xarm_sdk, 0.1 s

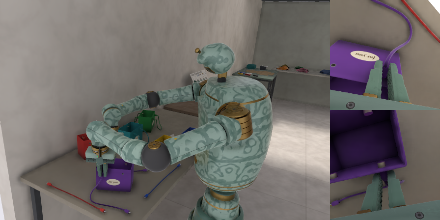R 557 18 100, 1 18 -98, 100 -7 0, 11. L 564 141 99, -1 -17 -99, 100 -6 0, 11. Base. Camera 367 1050 688, -5 -95 -31, -100 3 6
right.set_servo_cartesian([557.2, 17.7, 99.7, -179.7, -10.5, 85.8])
right.set_gripper_position(82)
left.set_servo_cartesian([564.3, 141.4, 98.8, -179.7, 9.9, 86.7])
left.set_gripper_position(82)
base.move(0.0, 0.0, 0.0)

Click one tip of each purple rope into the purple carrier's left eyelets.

right.set_servo_cartesian([555.3, 22.9, 100.4, -179.7, -11.0, 85.8])
right.set_gripper_position(0)
left.set_servo_cartesian([562.4, 135.9, 99.4, -179.7, 10.9, 86.2])
left.set_gripper_position(0)
base.move(0.2, 0.0, 0.0)
